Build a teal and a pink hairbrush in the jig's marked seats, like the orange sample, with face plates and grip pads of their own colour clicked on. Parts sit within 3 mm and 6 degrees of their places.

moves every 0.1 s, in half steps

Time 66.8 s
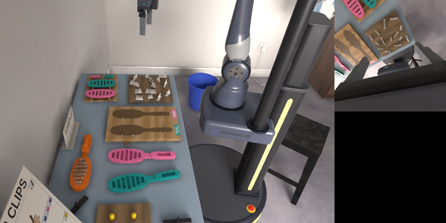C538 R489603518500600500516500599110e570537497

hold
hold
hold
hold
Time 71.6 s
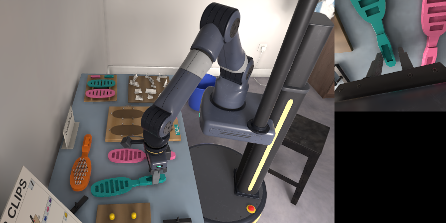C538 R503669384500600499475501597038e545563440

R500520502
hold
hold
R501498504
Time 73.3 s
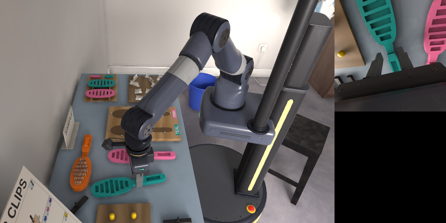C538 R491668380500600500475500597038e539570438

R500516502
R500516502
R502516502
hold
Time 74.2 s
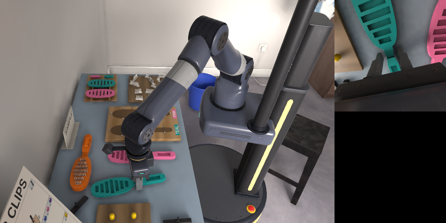C538 R491672380500600500475500597032e538572437

hold
hold
hold
hold
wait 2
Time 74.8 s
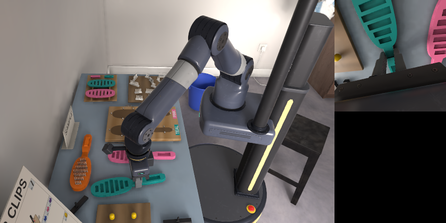C538 R491672380500600500475500597020e538572437

R500470500
R500442502
R503434516
R505446534500502500500
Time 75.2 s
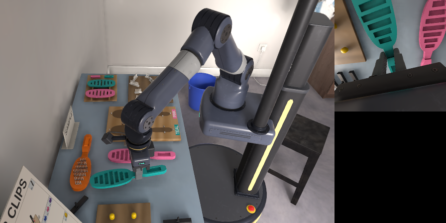C538 R491661382500600500475500597020e540567440

R506458570500506500500
R510470604500510500500
R512484622500510500500
R513494626502510500500
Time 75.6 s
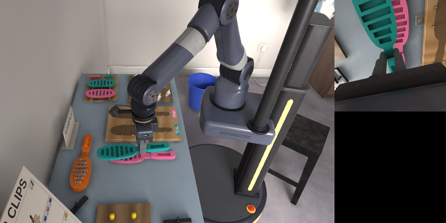C538 R493656401500600499480501598020e544555453

R513498626502510500500
R512498624502510500500
R511502618502510500500
R510508604500508500500
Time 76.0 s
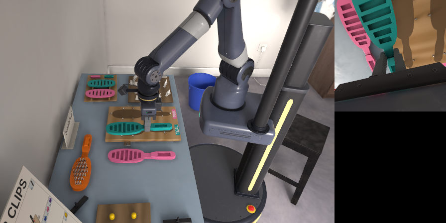C538 R495657427500600500488500599020e549547467

R509522578500506500500
R506532550502504500500
R502534522
R501530506
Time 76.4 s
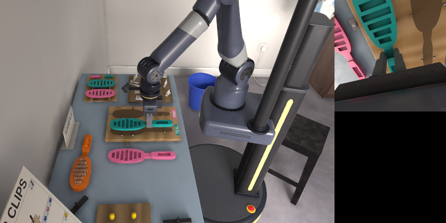C538 R497663439501600500491500600020e548546471

R500518502
hold
R502498502
hold
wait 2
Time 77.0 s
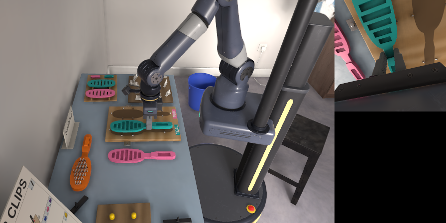C538 R497665439501600500491500600020e547547470

R502504502
R502510500
R502516500
R500516502
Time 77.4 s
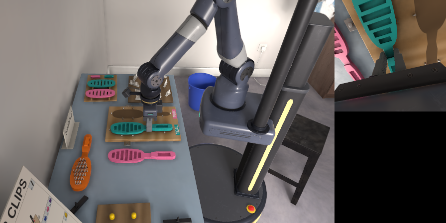C538 R497668439501600500491500600020e545548469

R500510502
R500502502498502502500
hold
R502498502500500500500
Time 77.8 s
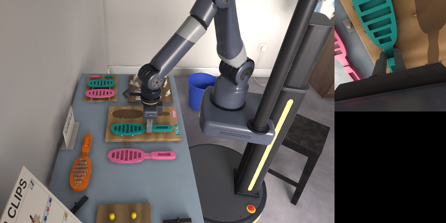C538 R497669439500600500492500600020e545548469

hold
R500498502500500500518
hold
hold
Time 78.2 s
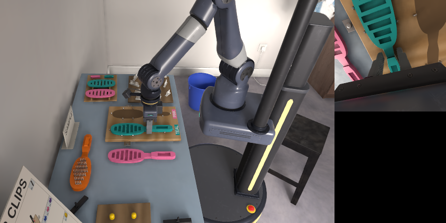C538 R497669439500600500492500600037e545548469

hold
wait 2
R500476502
R502454498
R502448479
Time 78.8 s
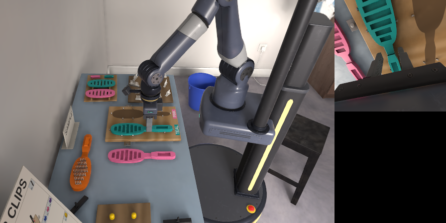C538 R497666439500600500492500600038e548546470

R506456456500502500500
R506472419
R509492390500502500500
R510514388500502498500
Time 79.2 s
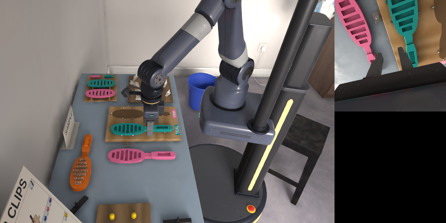C538 R498658422500600500493500600038e549548464

R510530406500504498500
R506538446
R504538477498500500500
R501524496
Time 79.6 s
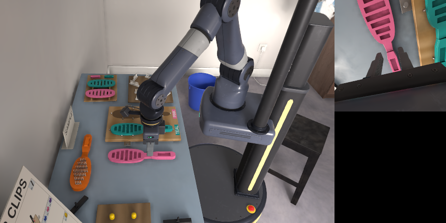C538 R499665408501600501494499600038e545554454

hold
hold
hold
R500504502
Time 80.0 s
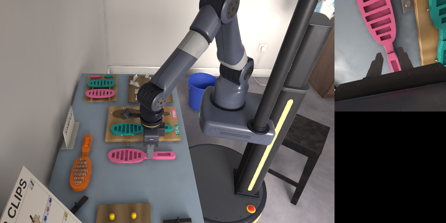C538 R499667408501600500494500600038e545554454

R500510502
R502516502
R502518502
R500516502
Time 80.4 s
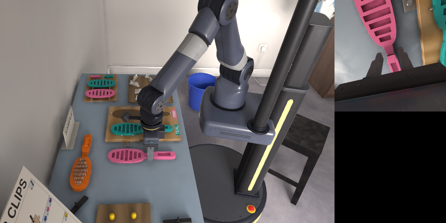C538 R499670408501600500494500600038e544556453

R500514502
hold
hold
R500500500
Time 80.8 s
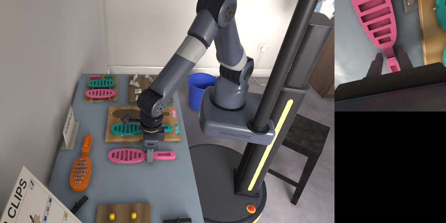C538 R499672408501600500494500600038e543556452

hold
R500498502500500500463
hold
hold
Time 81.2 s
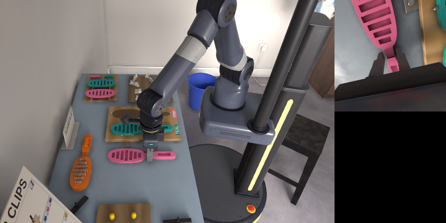C538 R499672408501600500494500600025e543557452

R502500502
hold
hold
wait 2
R500470502
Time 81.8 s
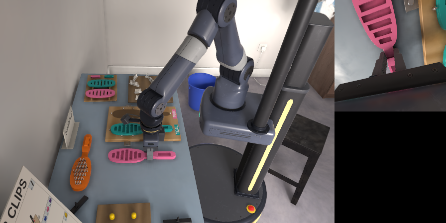C538 R499672408501600500494500600020e543557452

R500444502
R498436513
R498448531
R494460564
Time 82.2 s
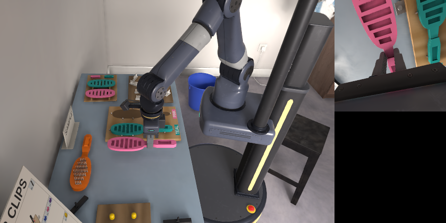C538 R499659413501600500494500600020e547551458

R492470595
R490482614500498500500
R490492616
R491498618502498502500
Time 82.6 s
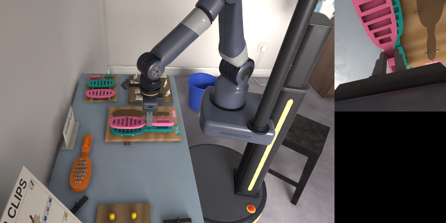C538 R497656437501600499493501600020e551545471

R491500618502498502500
R491504610
R492510595500498500500
R496522570
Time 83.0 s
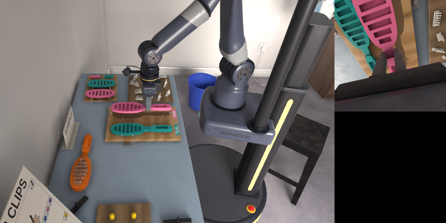C538 R495658457501600499492501600020e552542481

R496532544
R498534519
R501530506
R502518502
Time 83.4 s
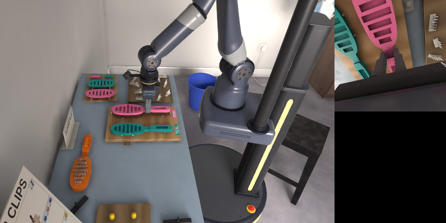C538 R495665463501600500491500600020e548544481

hold
hold
hold
R500506502
R502512502
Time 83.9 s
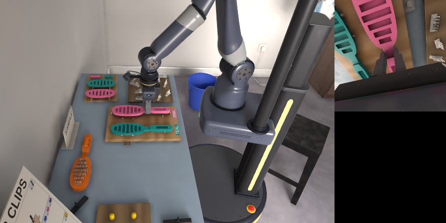C538 R495667463501600500491500600020e547544481

R502516500
R502516500
R502510502
hold
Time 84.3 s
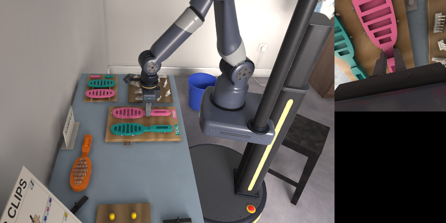C538 R495669463501600500491500600020e545545480

hold
R500502502500502500510
R500502502500502500509
hold
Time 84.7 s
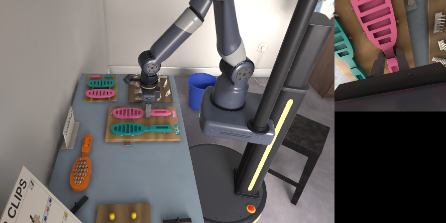C538 R495670463501600500492500600029e545546480

hold
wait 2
R500474500
R500454502500502502500
R503454514500514502500
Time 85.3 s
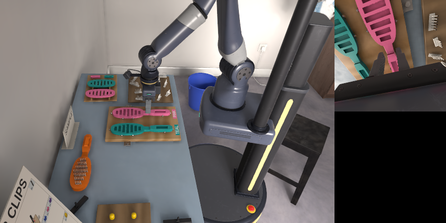C538 R495663463500600500494500600029e548544481

R503468526500530500500
R502482540500552498500
R502494553500570498500
R504500560500576500500
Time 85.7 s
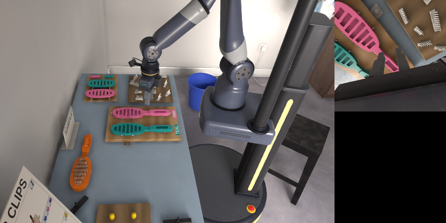C538 R495660472501600500536500593029e552542485

R504498560500576500500
R504498560500578500500
R503500558500576500500
R504500552502568500500
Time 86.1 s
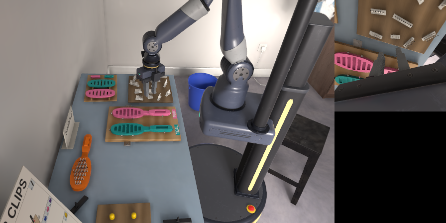C538 R496660485501600499581500558029e554541490

R503502544502558500500
R502510532500542500500
R502516520500526500500
R502512512
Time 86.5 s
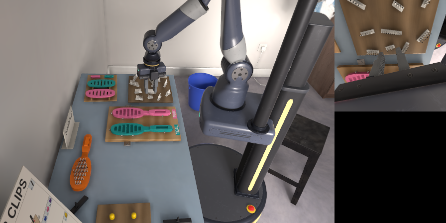C538 R496663491501600499594500534029e552541492

hold
R502498500500500502500
hold
hold
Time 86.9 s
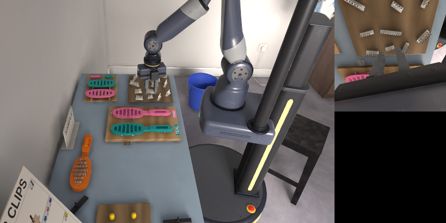C538 R496663491500600500594500533029e552541492

R500508502500500500496
R500518502
R500522500
R500520500
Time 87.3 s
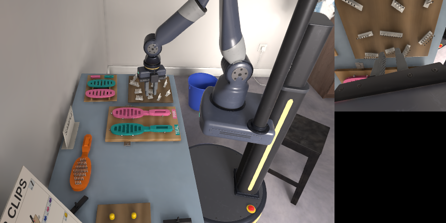C538 R496667491500600500594500533025e550542492

R500514500
hold
hold
R502498502
R502498502500500500476
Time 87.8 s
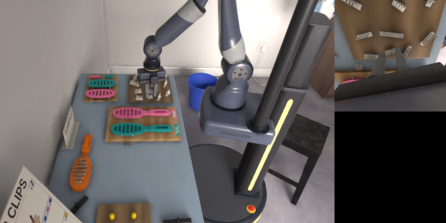C538 R496668491500600500594500533025e548543492

hold
hold
hold
hold
hold
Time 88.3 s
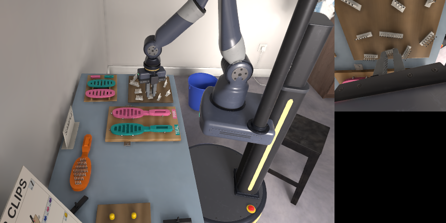C538 R496668491500600500594500533016e548543492

R500474500
R498448498500498500500
R491442485500488500500
R481456465500476500500
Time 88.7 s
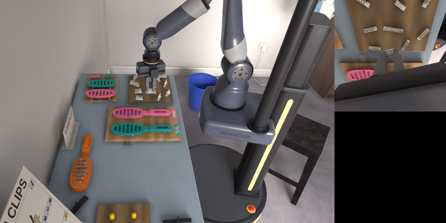C538 R495658489500600500592500539016e554541492

R464474434500454500500
R449490406500436500500
R442498391500426498500
R441500387498424500500
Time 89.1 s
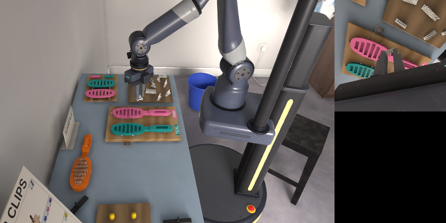C538 R483656468501600501563499578016e548543485

R441500387498424500500
R442500391498426500500
R443500397498430500500
R449502406498434500500
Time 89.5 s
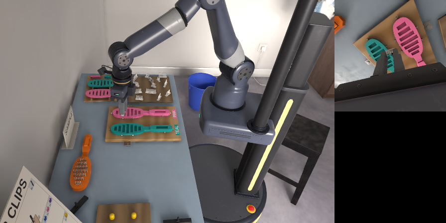C538 R471656445501600500513499599016e537551474

R464512430498450500500
R476520452498468502500
R487526476500484502500
R497526496
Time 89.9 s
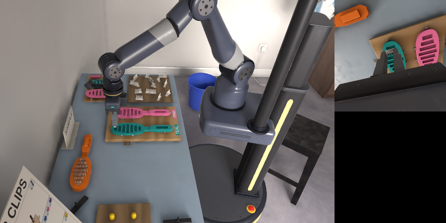C538 R466661436500600501492499600016e531557467

R500516502498500500500
hold
hold
R503506504
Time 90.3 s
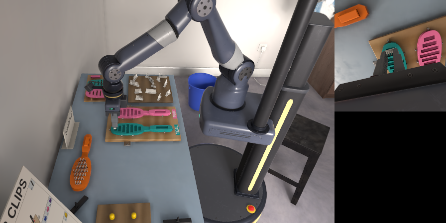C538 R466662436500600500492500600016e530558467

R503512505
R503514504
R502512502
R502508502
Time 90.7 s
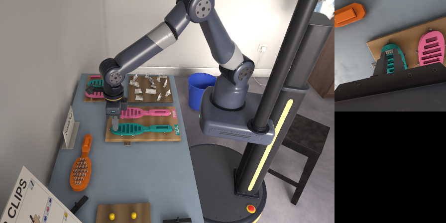C538 R466665436500600500492500600016e529559466

hold
hold
R500498502
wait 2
R502498502
R502498502500500500510
R502498502500500500509
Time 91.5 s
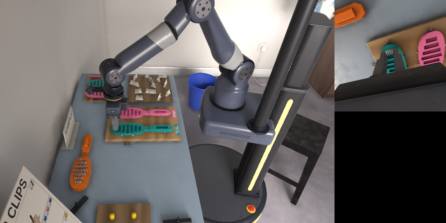C538 R466665436501600500492500600022e529559466

hold
hold
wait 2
R500474502500500500509
R503454505
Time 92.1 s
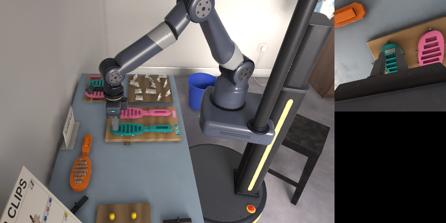C538 R466663436501600500492500600025e529558467

R517466523500504500500
R531488545500508500500
R548496568500514500500
R564498585500518500500
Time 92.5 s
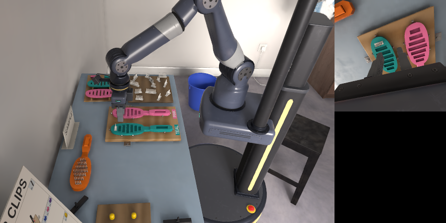C538 R472659445500600500498500600034e536552472

R570498594500520500500
R568498597500520500500
R568498597500520500500
R570498596502520500500
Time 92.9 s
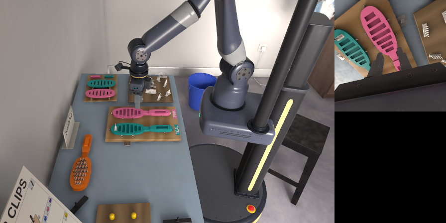C538 R487659466500600499514501599034e547544483

R570498596502520500500
R565498591500518500500
R559502580500516500500
R548506566502514500500
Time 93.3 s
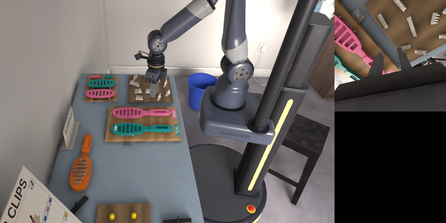C538 R501659485500600499527501596034e559539491

R531514545502510498500
R517520525
R507516513502502500500
hold
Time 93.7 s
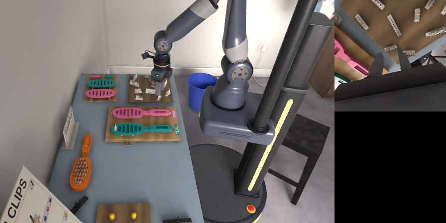C538 R506663492500600500532500595034e559539493

hold
hold
hold
R502508500
R502518500
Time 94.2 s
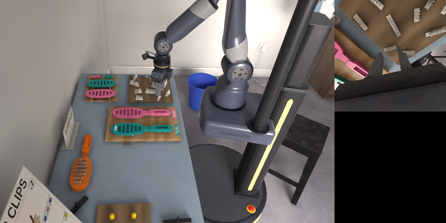C538 R506664492500600500532500595034e559539493

R502524500
R500522500
R500514500
hold
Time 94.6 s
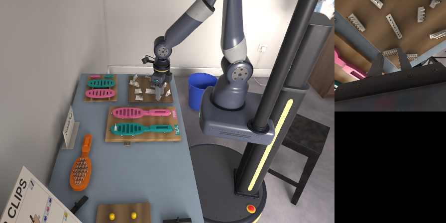C538 R506668491501600500532500595034e554541492

hold
hold
R500498502500500500466
hold
hold
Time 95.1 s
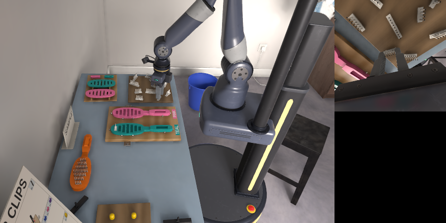C538 R506668492501600500532500595026e555540492

hold
hold
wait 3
R500474500
R499448496
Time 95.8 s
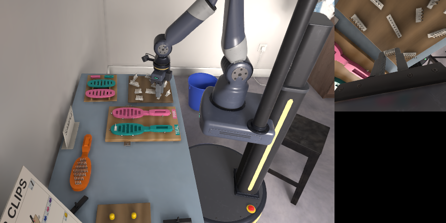C538 R506664491500600500532500595025e557540492

R491444484500496500500
R477456464500492500500
R454474434500486500500
R439488408498480500500
